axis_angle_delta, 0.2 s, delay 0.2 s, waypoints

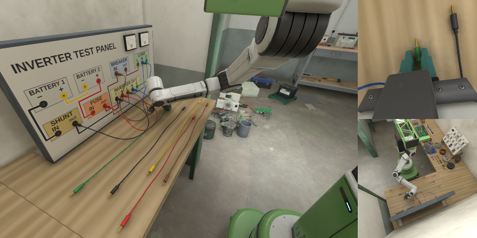R 763 -260 20, -1 -57 -82, -100 1 0, 18. Base. Camera 388 475 518, 31 -76 -57, -91 -41 5

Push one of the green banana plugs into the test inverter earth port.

position: 0.0 0.0 -0.2; rotation: 0.65 -0.38 0.66 0.2; gripper: 0.0
base: 0.0 0.0 0.0
